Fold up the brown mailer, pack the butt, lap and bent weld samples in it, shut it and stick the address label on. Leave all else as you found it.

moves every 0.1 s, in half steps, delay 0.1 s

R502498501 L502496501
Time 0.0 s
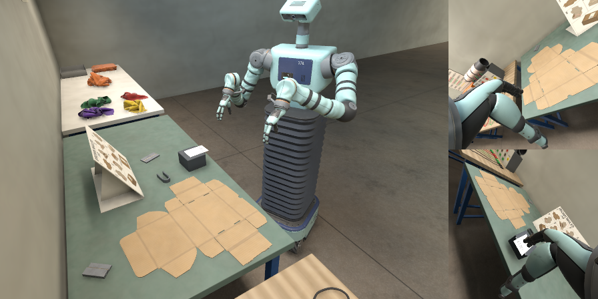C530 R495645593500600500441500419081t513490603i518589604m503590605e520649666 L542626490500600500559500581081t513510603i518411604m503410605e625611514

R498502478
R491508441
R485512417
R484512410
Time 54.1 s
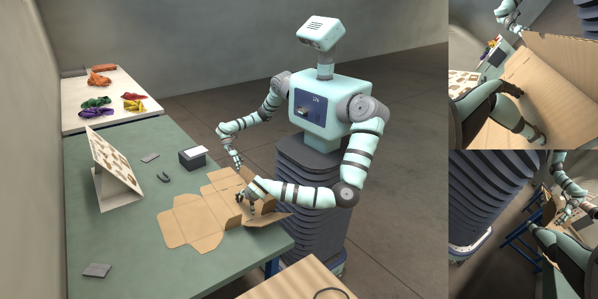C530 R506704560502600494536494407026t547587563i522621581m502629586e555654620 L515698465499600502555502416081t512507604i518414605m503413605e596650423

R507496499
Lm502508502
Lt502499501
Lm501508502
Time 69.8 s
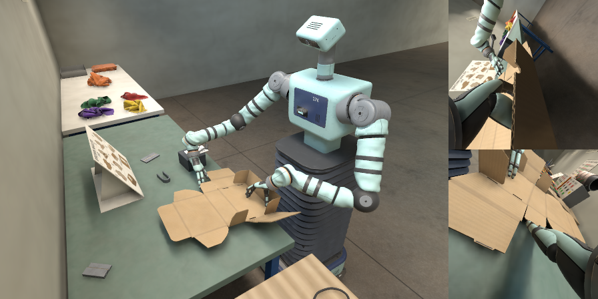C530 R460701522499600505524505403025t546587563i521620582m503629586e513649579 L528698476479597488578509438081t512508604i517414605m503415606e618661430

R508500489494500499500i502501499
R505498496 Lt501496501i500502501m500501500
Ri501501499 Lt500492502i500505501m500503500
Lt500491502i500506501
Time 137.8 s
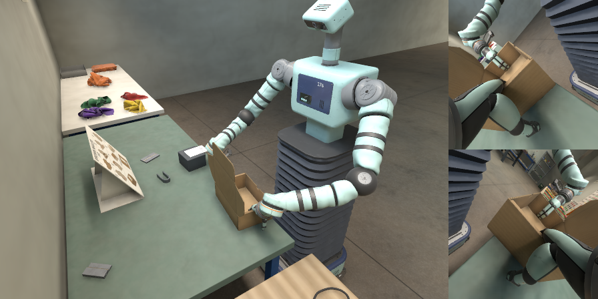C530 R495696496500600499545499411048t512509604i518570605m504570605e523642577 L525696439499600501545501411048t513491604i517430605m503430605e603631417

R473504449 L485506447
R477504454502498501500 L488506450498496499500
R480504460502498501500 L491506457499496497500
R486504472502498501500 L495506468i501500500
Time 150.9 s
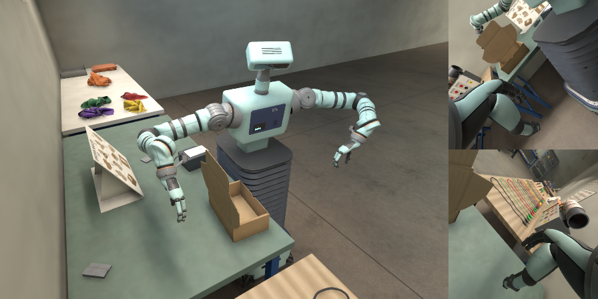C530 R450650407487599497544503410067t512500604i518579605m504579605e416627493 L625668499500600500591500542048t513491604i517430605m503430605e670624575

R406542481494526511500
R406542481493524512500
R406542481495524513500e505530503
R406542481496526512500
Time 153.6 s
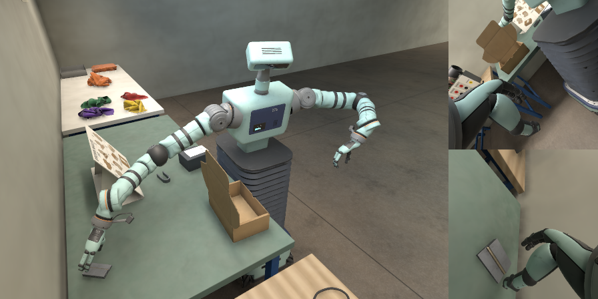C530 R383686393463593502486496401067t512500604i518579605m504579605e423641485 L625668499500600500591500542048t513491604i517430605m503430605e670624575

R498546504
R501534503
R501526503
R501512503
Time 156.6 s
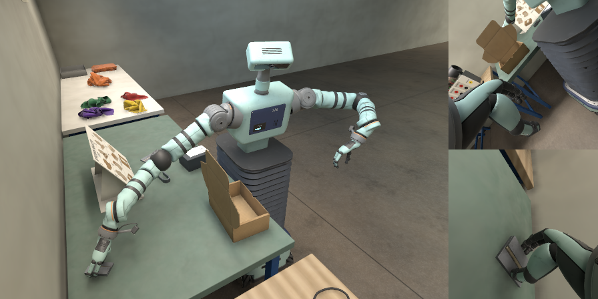C530 R386698396463593502485496401038t508515604i518565605m503566605e424648489 L625668499500600500591500542048t513491604i517430605m503430605e670624575

R537498540t508527492i500484497
R540498540
R539498537
R538498536500500500500
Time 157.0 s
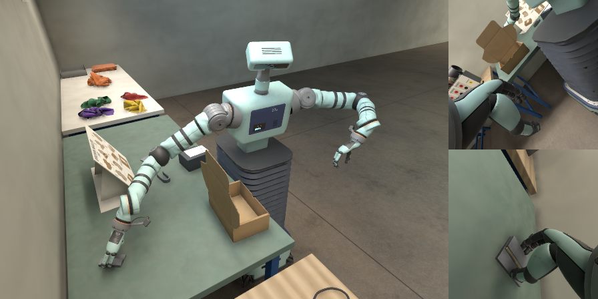C530 R394697403463593501485496401038t509515604i519565605m503566605e421650497 L625668499500600500591500542048t513491604i517430605m503430605e670624575

R534500534
R522500523
R510500512
hold
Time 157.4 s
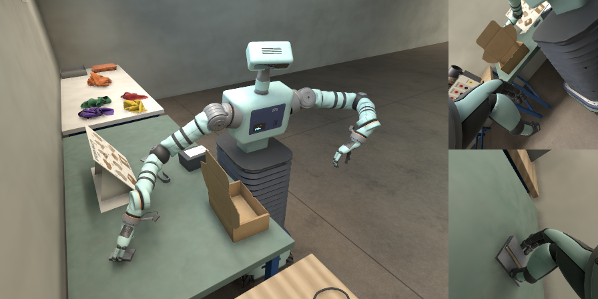C530 R399697409462593501485496401037t509516604i519565606m503566605e420651504 L625668499500600500591500542048t513491604i517430605m503430605e670624575

Rt505526492i498482496m501490498
R501500503
hold
Rt505525493i499483496
Rt505517497i499490499m500496500
Rt504499501i500503501m500506501
Rt504486500i500512500m500513500
Rt504483500i500514499m501514500
Rt505481499
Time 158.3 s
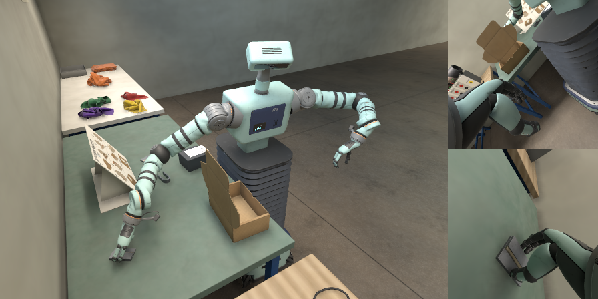C530 R400697409462593502485496401043t509515605i518570606m503571606e420651505 L625668499500600500591500542048t513491604i517430605m503430605e670624575

Ri500504499m500503500
Rt501497500
hold
hold
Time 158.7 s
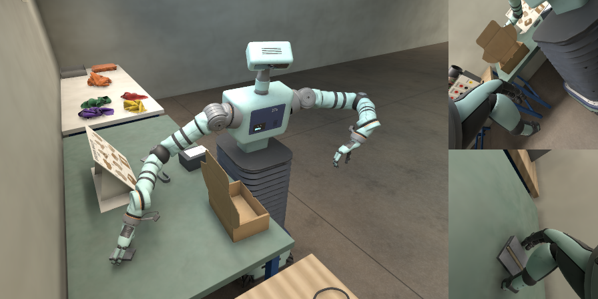C530 R400698409463593502485496401070t513497604i518579605m503580605e420652505 L625668499500600500591500542048t513491604i517430605m503430605e670624575

R501494503t499502500
R501478503499500497500
R499462502499500493500
R499456502500500484500
R499454502499498477500
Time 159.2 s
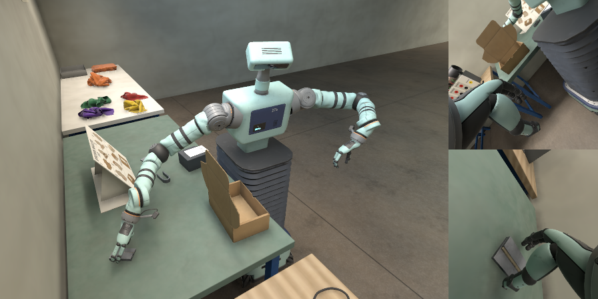C530 R400694409465594501485496401068t513499604i518579605m503580605e419650505 L625668499500600500591500542048t513491604i517430605m503430605e670624575

R497454501499498472500
R497454501501500469500
R499454502501500469500
R499460502499500472500
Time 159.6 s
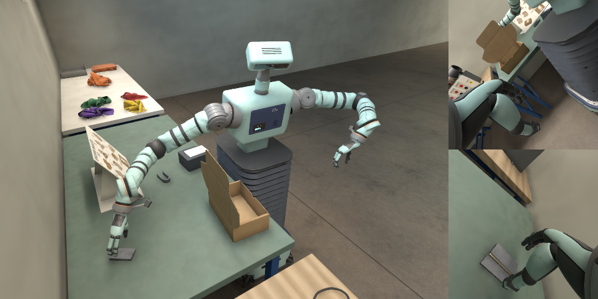C530 R400685409485599501485498401068t513499604i518579605m503580605e416644505 L625668499500600500591500542048t513491604i517430605m503430605e670624575

R499474502499500481500
R501486503500500491500
hold
hold
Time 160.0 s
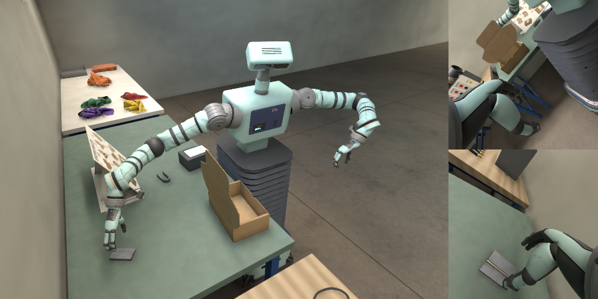C530 R400679409500600500485500401068t513499604i518579605m503580605e416641504 L625668499500600500591500542048t513491604i517430605m503430605e670624575

hold
R498532504500494500500t500502500i500498500m500498500
R497566505500488500500
R497568505498490499500
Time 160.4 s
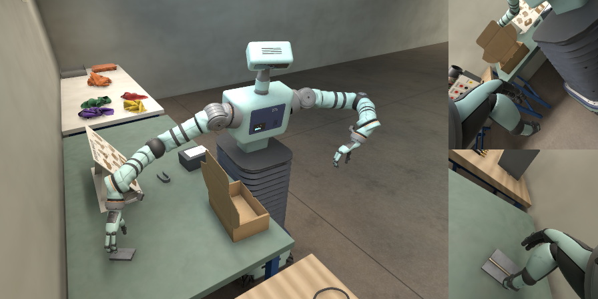C530 R400685409500600501488501401066t513500604i518578605m503579605e416643503 L625668499500600500591500542048t513491604i517430605m503430605e670624575

R500556504498494499500
R501544503
R501532503
R501516503
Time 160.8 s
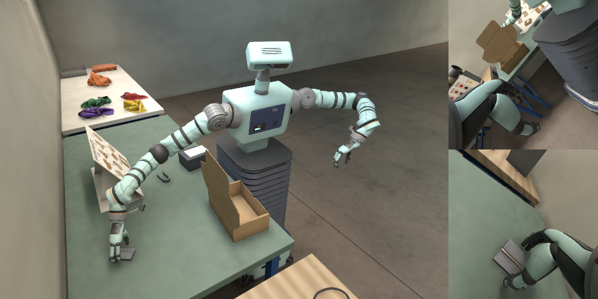C530 R400697409500600500493500400064t513501604i518578605m503578605e420650503 L625668499500600500591500542048t513491604i517430605m503430605e670624575

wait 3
R499500502
R499502502
hold
hold
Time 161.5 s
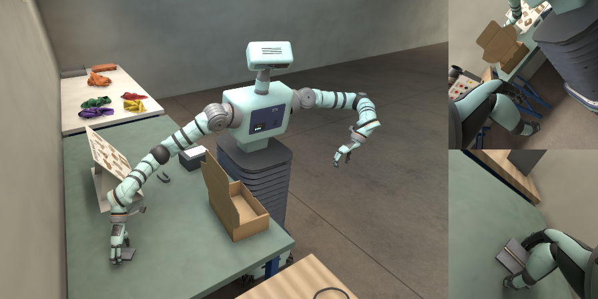C530 R400698409500600499492499400064t513501604i518578605m503578605e420651503 L625668499500600500591500542048t513491604i517430605m503430605e670624575

R499498502t500506500i500493500m500495500
R499496502
Rt500506500i500493500
Rt500505500i500494500m500495500
R501496503t500505500i500494500m500495500
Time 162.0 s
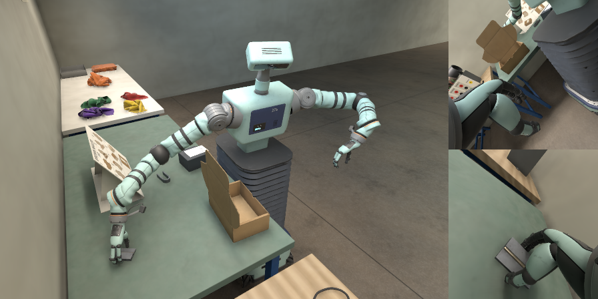C530 R400698409500600500493500400054t513506604i518571605m503574605e420651503 L625668499500600500591500542048t513491604i517430605m503430605e670624575

Rt500505500i500500501m500495500
Rt500500501m500495500
Rm500498500
Rt501511499i499492499m500497500
Rt502524496i499484498m500494499
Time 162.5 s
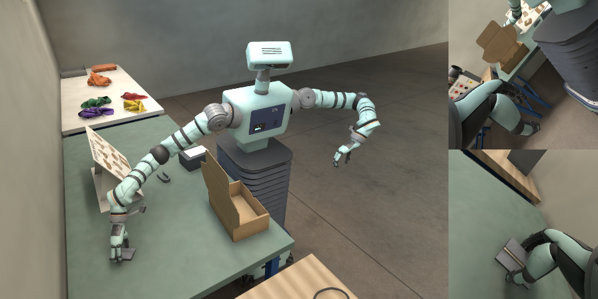C530 R400698409500600500492500400047t513509605i518569606m503569605e420651503 L625668499500600500591500542048t513491604i517430605m503430605e670624575

Rt502532492i499479496m500490498
Rt502530492
Rt502531491i500479495m500488497
R499500502t503528491i500478494m500488497
Rm500488498
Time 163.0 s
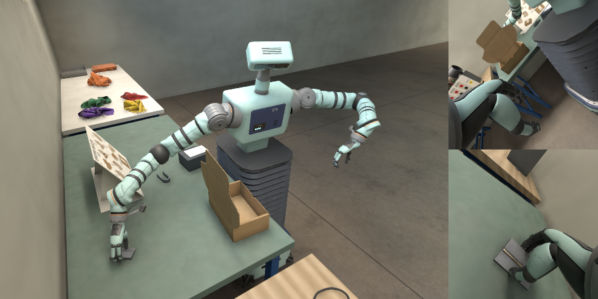C530 R400697409500600500492500400038t512516604i518565605m503566605e420650502 L625668499500600500591500542048t513491604i517430605m503430605e670624575

Rt503529491i499480495m500489498
hold
hold
R500498504
hold
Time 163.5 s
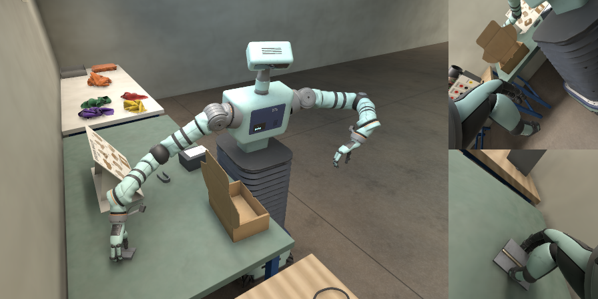C530 R400697409500600500492500400037t512515604i518564605m503565605e420650502 L625668499500600500591500542048t513491604i517430605m503430605e670624575

R499494502
R499490502
R501476503
R503458504
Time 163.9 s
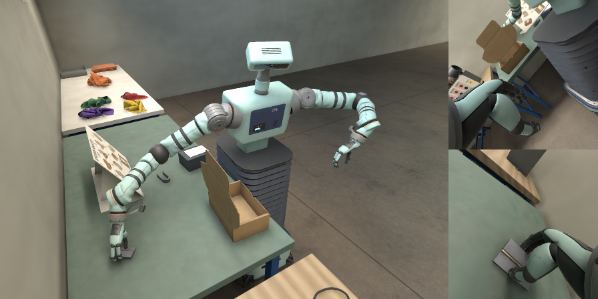C530 R400697409500600500492500400037t512515605i518564605m503565605e420650503 L625668499500600500591500542048t513491604i517430605m503430605e670624575

R504440509e488480510
R504426518
R506426531500502500500
R510430544
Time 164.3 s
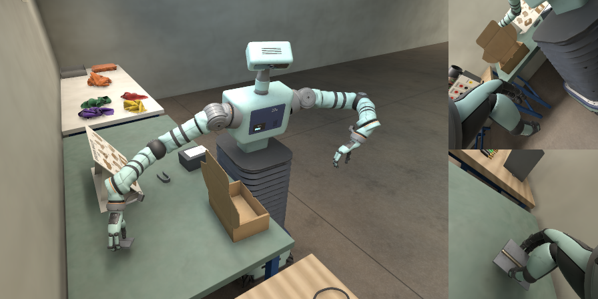C530 R401682413500600500492500400037t512514605i518564605m503565605e416644508 L625668499500600500591500542048t513491604i517430605m503430605e670624575

R515434558500504500500
R517438570500504500500
R519442578501504498500
R519446583501506498500
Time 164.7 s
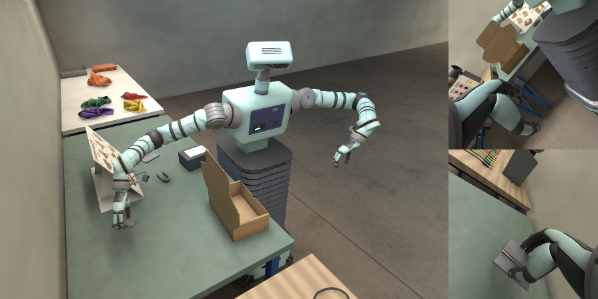C530 R404671425500600499489499401037t512514605i518564605m503565605e412639519 L625668499500600500591500542048t513491604i517430605m503430605e670624575

R519446583501506498500e497484573
R519446583503506499500t505530490e501484571
R519450578503504499500t504530490i499480495e502476569
R517456570501504498500e503470563
